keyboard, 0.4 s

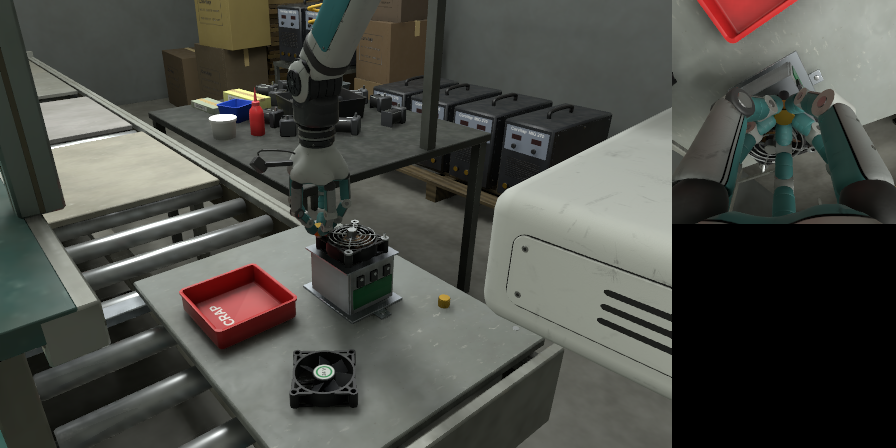R -35 423 852, 0 100 0, 71 0 70, 15, tips 0 -16 146, 15 -5 146, 9 13 146, -9 13 146, -15 -5 147. Base. Camera 566, 0 44 90, 100 1 0

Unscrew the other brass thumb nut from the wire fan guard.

> q45 x14 ring 0 0 1
